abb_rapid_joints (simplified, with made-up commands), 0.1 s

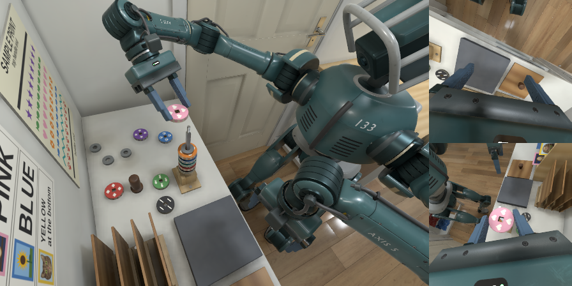R joints 107 49 -84 66 -41 103 -71, 491 -236 293, -19 68 -71, 97 26 -1, 52. L joints 105 29 -88 99 105 -97 71, 435 84 167, 0 0 -100, 0 100 0, 110. Torso joints 266. Base. Camera 680 88 637, -46 -44 -77, -79 60 13
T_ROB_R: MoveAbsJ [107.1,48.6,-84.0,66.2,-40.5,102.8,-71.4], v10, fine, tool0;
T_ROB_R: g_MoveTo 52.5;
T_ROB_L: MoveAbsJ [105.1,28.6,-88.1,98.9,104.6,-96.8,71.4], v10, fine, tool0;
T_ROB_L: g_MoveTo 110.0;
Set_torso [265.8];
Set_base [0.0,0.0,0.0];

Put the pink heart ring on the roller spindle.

T_ROB_R: MoveAbsJ [107.6,48.8,-85.4,71.9,-39.2,97.9,-68.5], v300, fine, tool0;
T_ROB_R: g_MoveTo 44.0;
T_ROB_L: MoveAbsJ [105.0,28.6,-88.2,98.9,104.5,-96.7,71.4], v10, fine, tool0;
Set_torso [266.8];
